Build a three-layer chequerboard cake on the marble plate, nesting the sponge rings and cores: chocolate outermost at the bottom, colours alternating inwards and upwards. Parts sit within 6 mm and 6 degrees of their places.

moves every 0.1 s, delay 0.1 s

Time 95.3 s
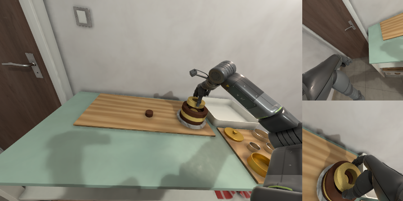C531 R577570378500600500523500597084t515499625i523597626m507597626r490542557l478541552e618552297 L391515236500600500552500415096t515512623i521394624m504394625r487393622l472396602e406508149 E468521

hold
hold
R499498499
hold
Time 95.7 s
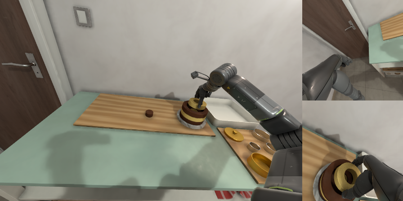C531 R579571378500600500524500597084t515499625i523597626m507597626r490542557l478541552e618553297 L391515236500600500552500415096t515512623i521394624m504394625r487393622l472396602e406508148 E468521

hold
R498498499
R497498499
hold
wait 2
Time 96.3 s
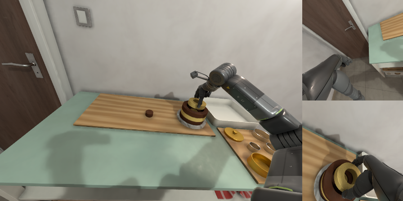C531 R578571378501600500524500597083t515499625i523597626m507597626r490542557l478541552e618553297 L391515236500600500552500415096t515512623i521394624m504394625r487393622l472396602e406508149 E468521

R501500500
R502503501
R502506501
R500507500
R499508499
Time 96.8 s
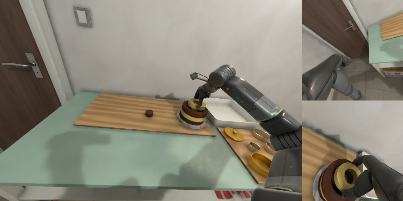C531 R579573378500600500524500597083t515499625i523597626m507597626r490542557l478541552e618553296 L391515236500600500552500415096t515512623i521394624m504394625r487393622l472396602e406508149 E468521

R499508499m499498499
R500507499
R500506500
hold
